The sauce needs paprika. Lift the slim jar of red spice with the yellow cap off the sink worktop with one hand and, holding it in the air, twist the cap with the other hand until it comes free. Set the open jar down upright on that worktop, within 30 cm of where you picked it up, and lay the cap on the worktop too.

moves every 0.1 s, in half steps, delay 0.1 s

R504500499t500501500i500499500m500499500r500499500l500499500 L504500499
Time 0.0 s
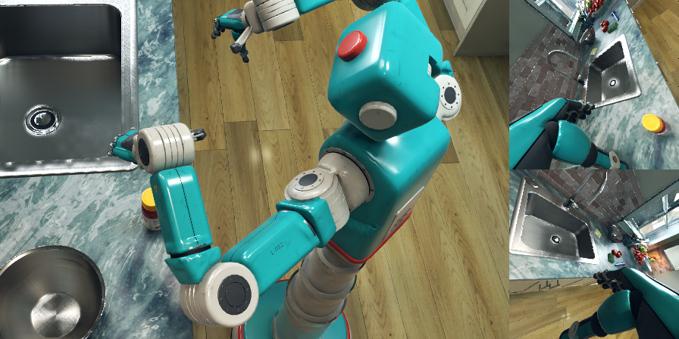C559 R509686425500600500429500570063t510492581i514569582m503570583r492570580l481569568e571655437 L476689363500600500571500430063t510508581i514431582m503430583r492430580l481431568e509678307

R516508496500506500500t500502501i500498501r500495500l500497502 L506504499506498499500
R531524491500514500500t500514503i500492502m500495500 L507514494514492499500
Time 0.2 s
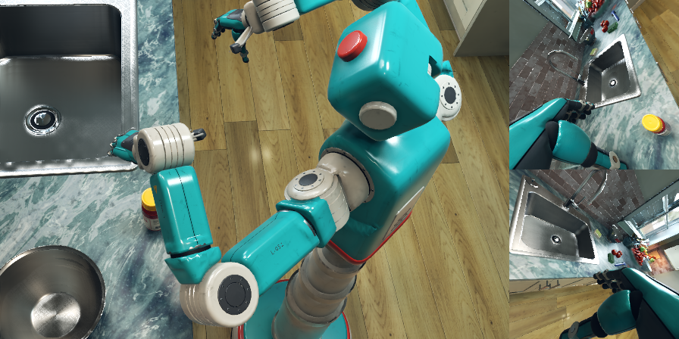C559 R509687425500600500429500570063t510493581i514569582m503570583r492570580l481568568e571655437 L476689363500600500571500430063t510508581i514431582m503430583r492430580l481431568e509678307

R547546483500522500500t500503500i500497500 L508524492524486496500
R560564476500528500500t500515501i500492501 L509532488530484495500
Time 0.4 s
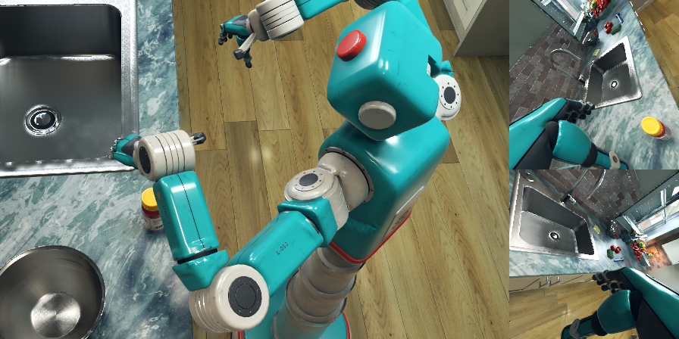C559 R512689424500600500432500573062t510496582i514567583m503568583r492566580l481567569e571655437 L476690363501600505573503432063t510508581i514431582m503430583r492430580l481431568e512676305

R557564478500532500500t501527498i500487501m500494501 L509538488532482495500
R543552484500532502500t500497499i500502500m500499500 L509540488534482494500
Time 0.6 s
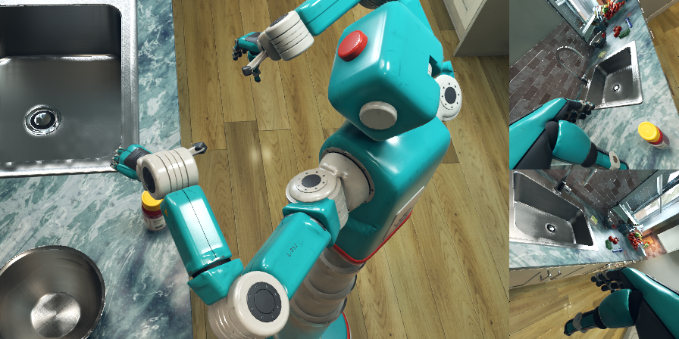C559 R519697421500600500442500581049t510505584i514561584m503565583r492565580l481566569e572656438 L477695362502598518578510438063t510508581i514431582m503430583r492430580l481431568e518674302

R524532490500544500500t500501500i500498500m500497500 L509540488534482494500
R512514497500560500500t500481498i500509498m500503499 L509540488534482494500
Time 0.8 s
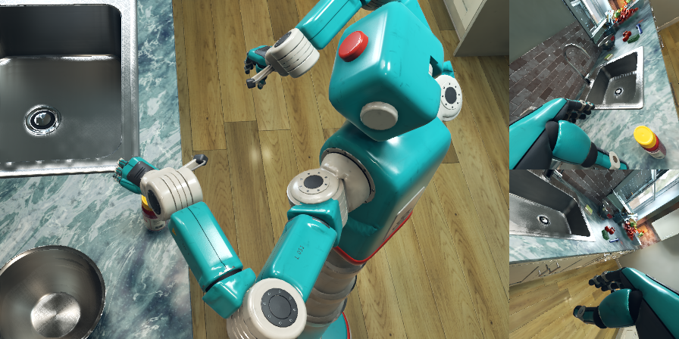C559 R522701420500600500449500586034t510516584i514556584m503562583r492565580l481566569e571656438 L478698361503596527581514443063t510508581i514431582m503430583r492430580l481431568e524674299

R504502499500580500500 L511540485533482492500
R504500499500596500500e459498456 L511540487533482492500
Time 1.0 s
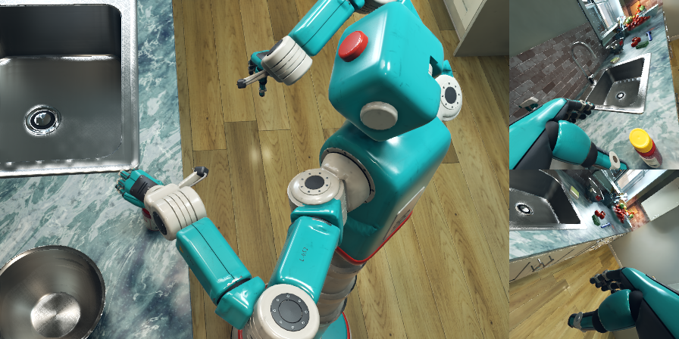C559 R523703419500600500476500597049t510504583i514561583m503563583r492565580l481566569e568656436 L479704360503591542586519453063t510508581i514431582m503430583r492430580l481431568e528675297

R504498499500606500500m500501500 L511540487532482495500
R502498501500608502500t500499500e456534478 L511540487532482495500
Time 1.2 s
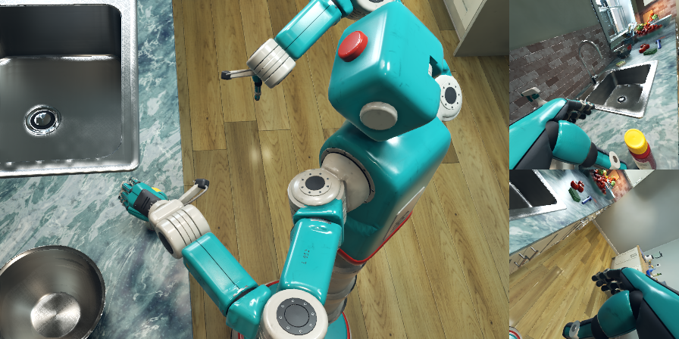C559 R523703419500600500512500599057t510498582i514565583m503565582r492565580l481566569e564656431 L479708359502585553589522461063t510508581i514431582m503430583r492430580l481431568e532676296

R504500501500608502500 L511540487532482495500
R504500501500608500500e471520474 L512540489534482494500
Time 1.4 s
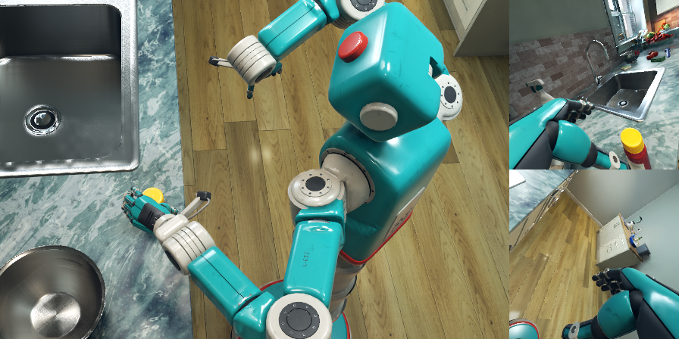C559 R523703419500600500550500587058t510497582i514565583m503565582r492565580l481566569e560659428 L480712357500578562592524470063t510508581i514431582m503430583r492430580l481431568e534676295

R504498501500608500500e478502466 L514540489534482494500e502508500
R504498499500606500500e483502471 L513540487532482495500e494508501
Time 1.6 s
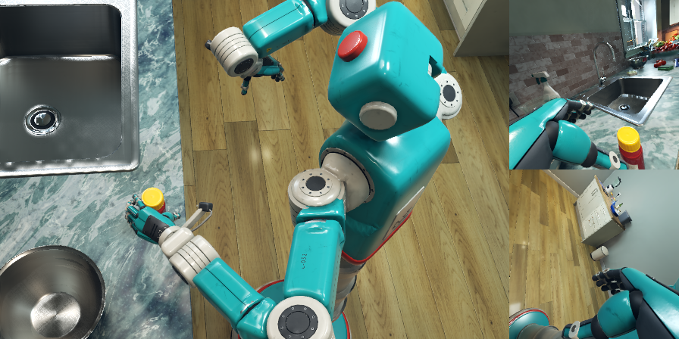C559 R523703419500600500573500568058t510497582i514565582m503565582r492565580l481566569e557661426 L481715357498572569594525477063t510508581i514431582m503430583r492430580l481431568e536678294

R504498499500606502500 L511542487531482493500
R504500499500608502500 L510542489534482494500
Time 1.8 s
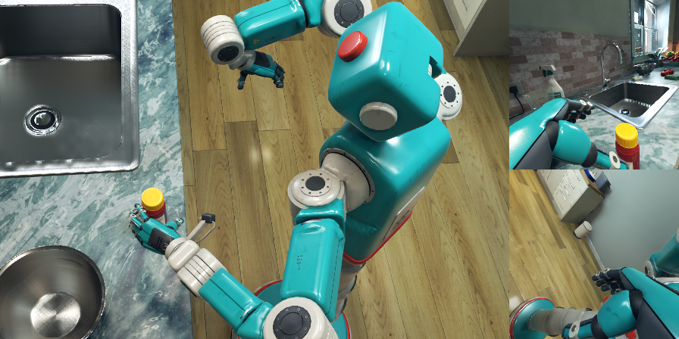C559 R523703419500600500597500526058t510497582i514565582m503565582r492565580l481566569e555661423 L482720355493561579596525489063t510508581i514431582m503430583r492430580l481431568e536678294

R504500501500608500500 L512542491534482494500
R504500501500608500500e510528543 L512542491532482495500
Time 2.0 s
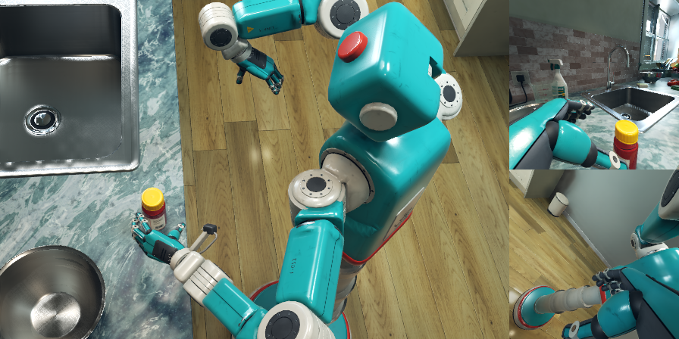C559 R523703419500600500599500486058t510497582i514565582m503565582r492565580l481566569e555663424 L483725354489551585597524498063t510508581i514431582m503430583r492430580l481431568e535681294

R506500499500608500500 L512542491531482493500
R506500501500608500500 L512542491533482492500
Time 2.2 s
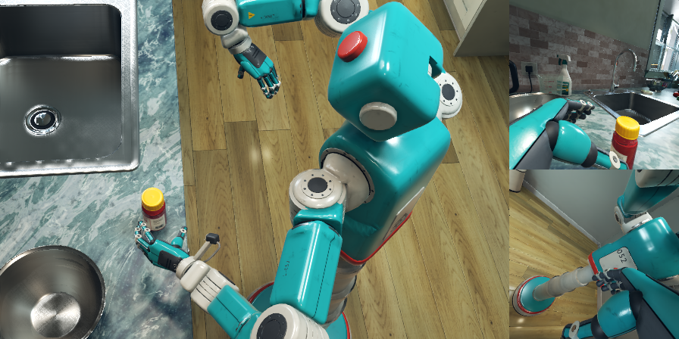C559 R523703419500600500586500449058t510497582i514565582m503565582r492565580l481566569e556665428 L483729353484541590597522507063t510508581i514431582m503430583r492430580l481431568e533684294

R506498501500608500500 L511540493534482494500e430520525
R504498499500608500500 L507542494532482495500e379508555
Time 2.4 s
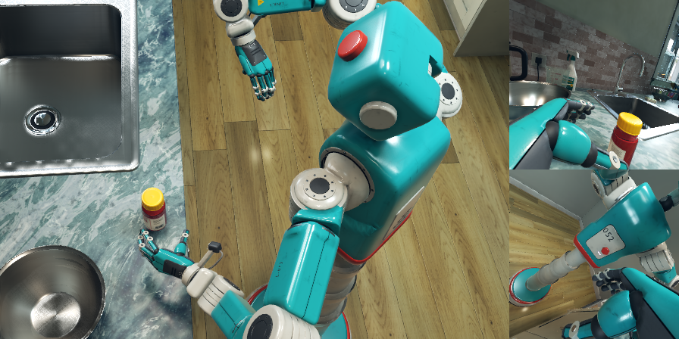C559 R523703419500600500560500420058t510497582i514565582m503565582r492565580l481566569e560665434 L484733353479530593597518516063t510508581i514431582m503430583r492430580l481431568e531688295

R502498500500608500500 L506540499531482493500e376520575
R502500500500608500500 L505534503532482495500
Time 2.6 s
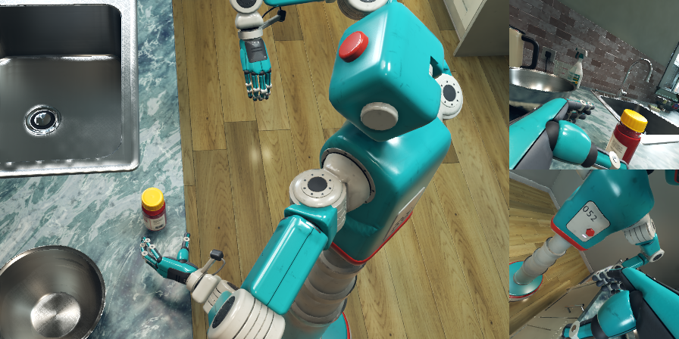C559 R523703419500600500525500403058t510497582i514565582m503565582r492565580l481566569e566663439 L485738352474520594596513524063t510508581i514431582m503430583r492430580l481431568e519689300

R506500499500608500500 L505522505528484497500
R506498499500608500500 L506512507522486497500
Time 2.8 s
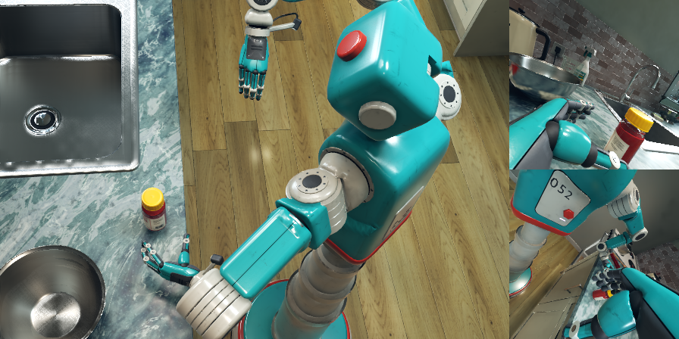C559 R523703419500600500485500401058t510497582i514565582m503565582r492565580l481566569e573660442 L485741353468510594595508531063t510508581i514431582m503430583r492430580l481431568e508692308

R506498499498580500500 L503506505514492499500
R503498497498538500500
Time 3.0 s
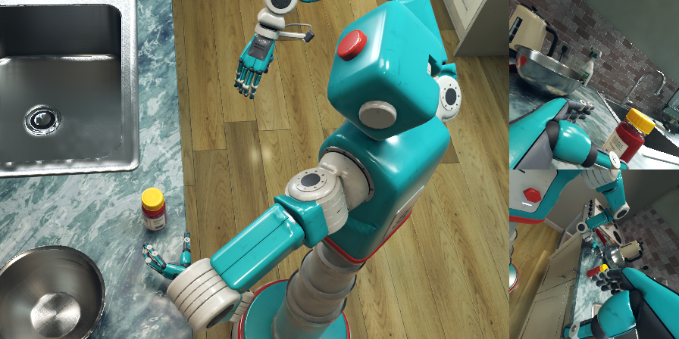C559 R523703419500600500450500413058t510497582i514565582m503565582r492565580l481566569e580656442 L485742353464504593593504536063t510508581i514431582m503430583r492430580l481431568e504696313

R502500500500510500500 L500500500502500500500
hold
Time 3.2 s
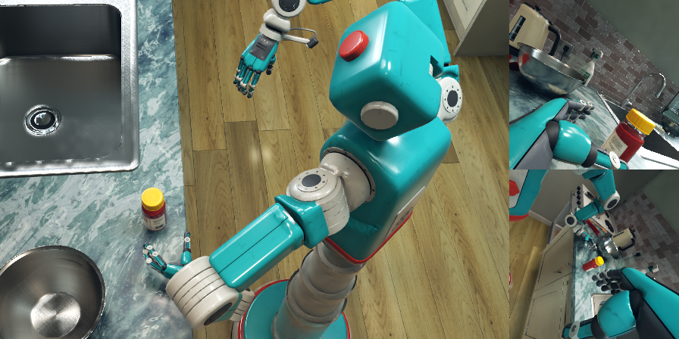C559 R523703419500600500442500418058t510497582i514565582m503565582r492565580l481566569e582654442 L485742353464502593593504536063t510508581i514431582m503430583r492430580l481431568e503697314

L502498501
R504498499
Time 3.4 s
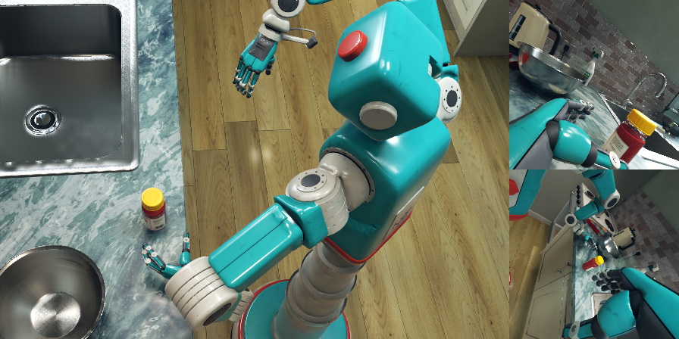C559 R523703419500600500442500418058t510497582i514565582m503565582r492565580l481566569e582654442 L484742353464502593593503536063t510508581i514431582m503430583r492430580l481431568e503697314

hold
R506498499 L506496499
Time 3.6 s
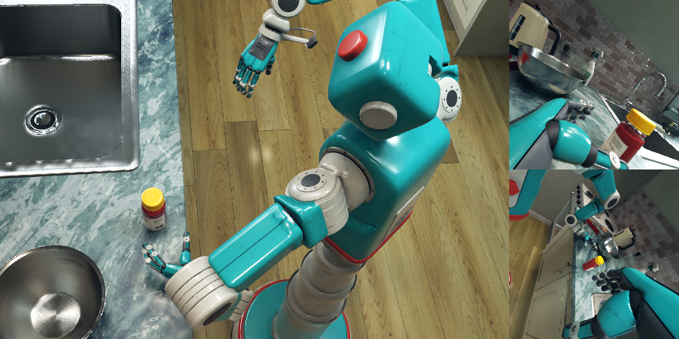C559 R523703419500600500442500418058t510497582i514565582m503565582r492565580l481566569e582654442 L485742353464502593593503536063t510508581i514431582m503430583r492430580l481431568e503697314

R506498499 L506496501
R506498499
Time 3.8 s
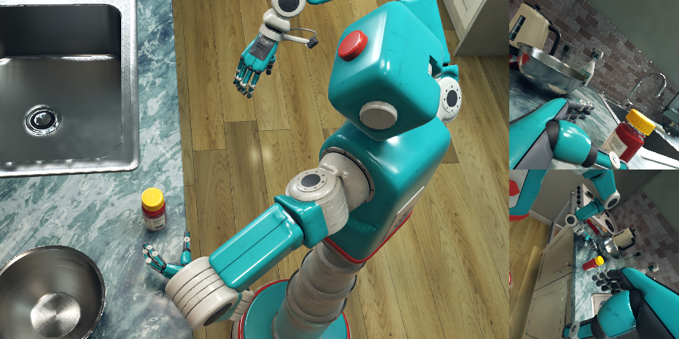C559 R523703419500600500442500418058t510497582i514565582m503565582r492565580l481566569e582653442 L485742353464502593593503536063t510508581i514431582m503430583r492430580l481431568e503697314

L504498501
hold
hold
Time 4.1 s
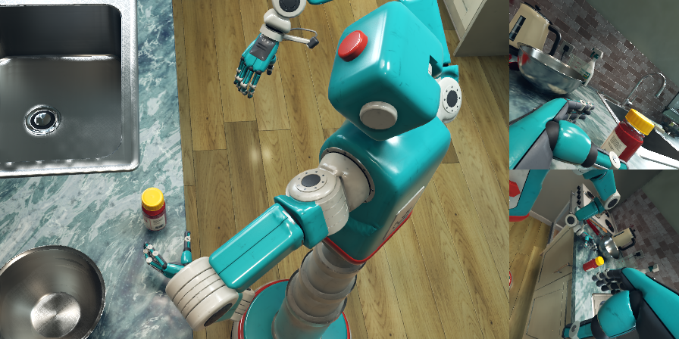C559 R524703419500600500442500418058t510497582i514565582m503565582r492565580l481566569e582653442 L485742354464502593593504536063t510508581i514431582m503430583r492430580l481431568e503697314

L494504520
L485510541e491520521
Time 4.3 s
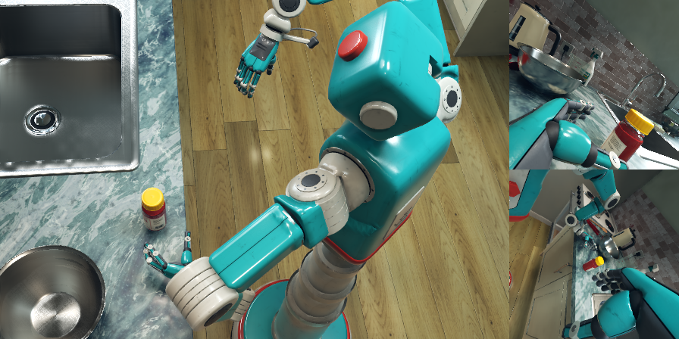C559 R524703419500600500442500418058t510497582i514565582m503565582r492565580l481566569e582653442 L485742354464502593593503536063t510508581i514431582m503430583r492430580l481431568e503697314

L479514558e488526527
L476516565e487528532
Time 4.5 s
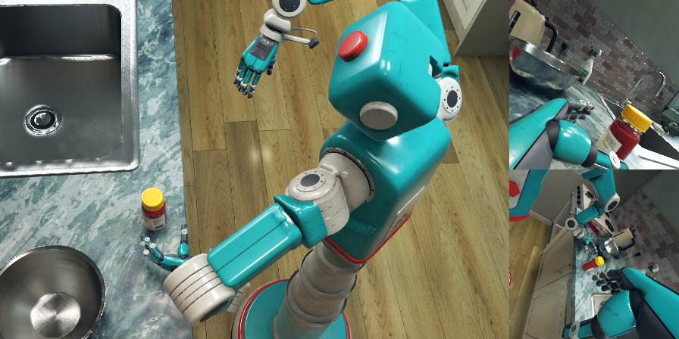C559 R524703419500600500442500418058t510497582i514565582m503565582r492565580l481566569e582653442 L483743358464502593593504536063t510508581i514431582m503430583r492430580l481431568e502699316

L478510565e490526529
L481506558e493522524
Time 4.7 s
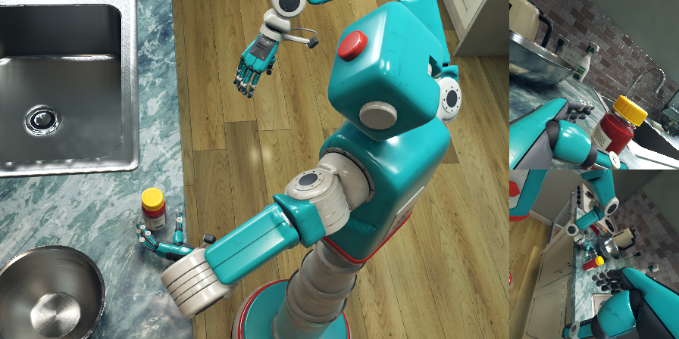C559 R524703419500600500442500418058t510497582i514565582m503565582r492565580l481566569e582653442 L480745366464502593593504536063t510508581i514431582m503430583r492430580l481431568e501701319

L486502544e494516520
L491500531
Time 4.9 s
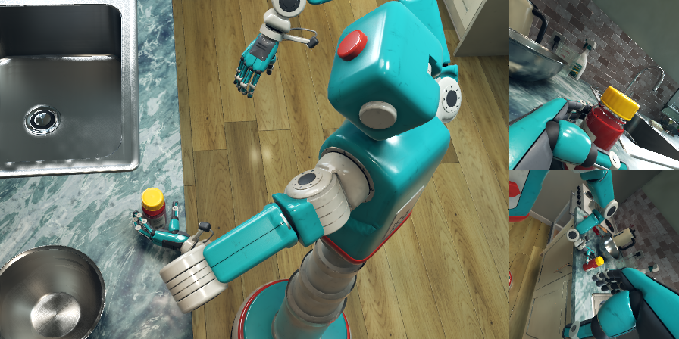C559 R524703419500600500442500418058t510497582i514565582m503565582r492565580l481566569e582653442 L477746372464502593593504536063t510508581i514431582m503430583r492430580l481431568e500704321

L496498517
hold
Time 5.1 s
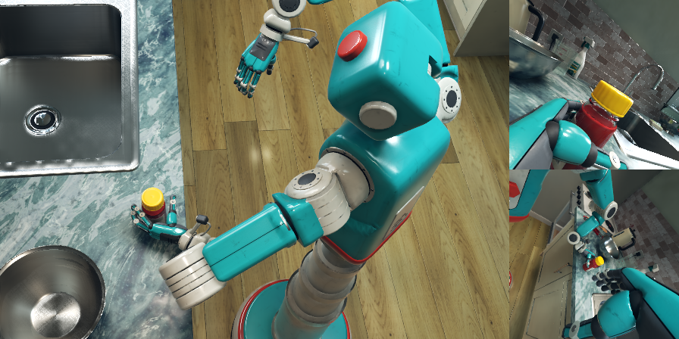C559 R524703419500600500442500418058t510497582i514565582m503565582r492565580l481566569e582653442 L476746375464502593593503536063t510508581i514431582m503430583r492430580l481431568e499705323

hold
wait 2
Lt500495501i500504501m500505500r500505500l500503502
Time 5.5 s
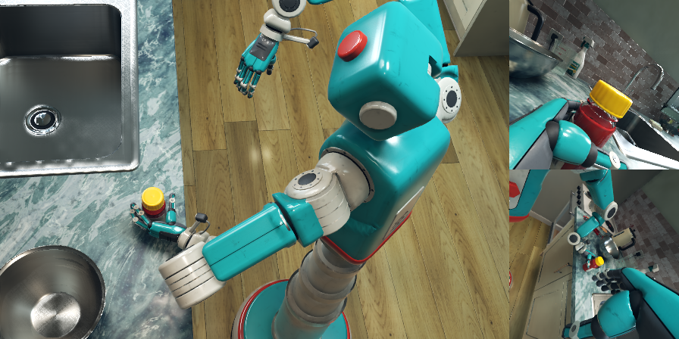C559 R524703419500600500442500418058t510497582i514565582m503565582r492565580l481566569e582653442 L476746375464502593593503536063t510508581i514431582m503430583r492430580l481431568e499705323

Li500505501
Lt500494500i500506500m500505500r500505500l500504502
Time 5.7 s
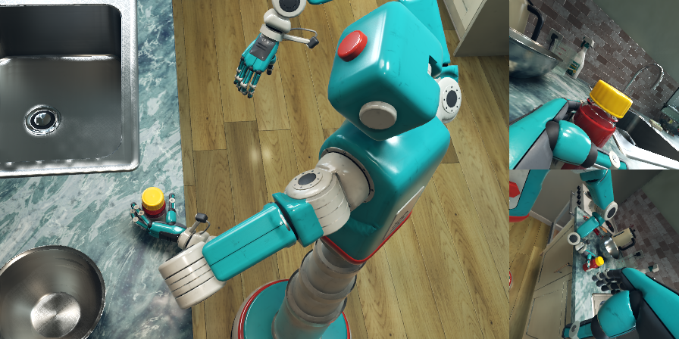C559 R524703419500600500442500418058t510497582i514565582m503565582r492565580l481566569e582653442 L476746375464502593593503536063t510505582i514433583m503433583r492432580l481433568e499705323

Lt500495500i500504500m500505500r500505500l500504502
Lt500496500i500504500m500505500r500505500
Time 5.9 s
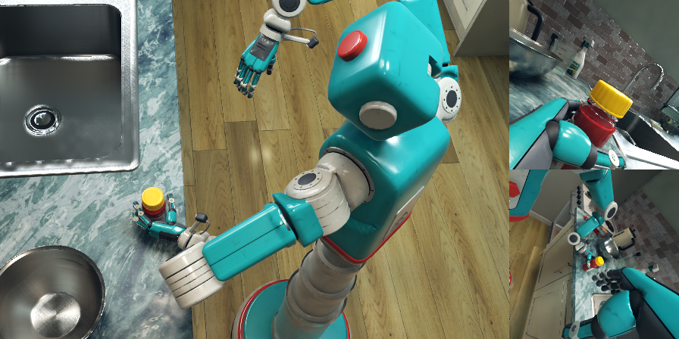C559 R524703419500600500442500418058t510497582i514565582m503565582r492565580l481566569e582653442 L476746375464502593593503536056t510502582i514437583m503436583r492435580l481435570e499705323

Lt500495500i500505500m500505500r500505500l500503501
Lt500495500m500505500r500505500l501504501
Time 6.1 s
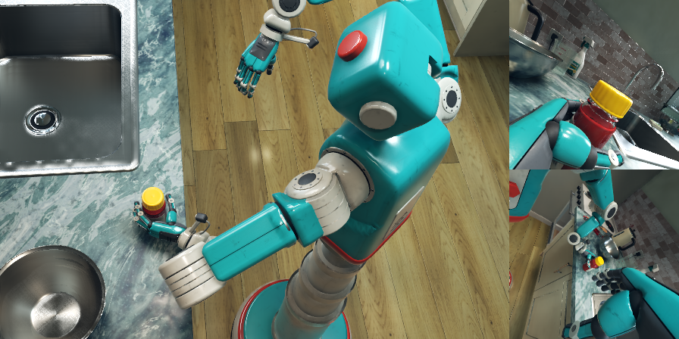C559 R524703419500600500442500418058t510497582i514565582m503565582r492565580l481566569e582653442 L476746375464502593593503536050t510499582i514439583m503439583r492439580l481437571e499705323

Lt500496500i500504500m500505500r500505500
Lt500495500i500505500m500505500r500505500l500508501
